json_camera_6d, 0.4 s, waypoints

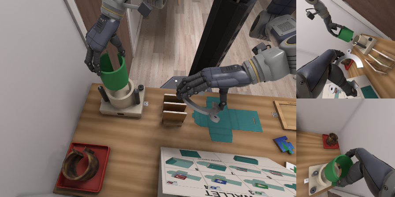R -123 -118 484, 2 50 87, -72 60 -33, 88, tips 15 -5 125, 24 98 125, 6 98 125, -10 42 56, -22 41 51. L 151 1 445, -31 71 63, 92 39 1, 96, tips 15 23 118, 21 -110 122, 4 -110 123, -13 -106 122, -27 -101 104. Base. Camera 640, -2 -50 -86
{"right": {"position": [-0.123, -0.118, 0.484], "rotation": [0.689, 0.621, -0.373, -0.724, 0.605, -0.331], "gripper": 0.088, "thumb": [0.015, -0.005, 0.125], "index": [0.024, 0.098, 0.125], "middle": [0.006, 0.098, 0.125], "ring": [-0.010, 0.042, 0.056], "little": [-0.022, 0.041, 0.051]}, "left": {"position": [0.151, 0.001, 0.445], "rotation": [0.241, -0.583, 0.776, 0.919, 0.393, 0.009], "gripper": 0.096, "thumb": [0.015, 0.023, 0.118], "index": [0.021, -0.110, 0.122], "middle": [0.004, -0.110, 0.123], "ring": [-0.013, -0.106, 0.122], "little": [-0.027, -0.101, 0.104]}, "base": [0.000, 0.000, 0.000]}

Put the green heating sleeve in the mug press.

{"right": {"position": [-0.126, -0.116, 0.485], "rotation": [0.689, 0.622, -0.372, -0.724, 0.606, -0.329], "gripper": 0.073, "thumb": [0.016, 0.019, 0.126], "index": [0.023, 0.085, 0.127], "middle": [0.006, 0.087, 0.125], "ring": [-0.010, 0.043, 0.056], "little": [-0.021, 0.041, 0.052]}, "left": {"position": [0.149, 0.003, 0.444], "rotation": [0.241, -0.583, 0.776, 0.920, 0.393, 0.009], "gripper": 0.096, "thumb": [0.013, 0.013, 0.121], "index": [0.019, -0.097, 0.126], "middle": [0.005, -0.104, 0.124], "ring": [-0.010, -0.100, 0.124], "little": [-0.028, -0.102, 0.103]}, "base": [-0.006, 0.002, -0.017]}
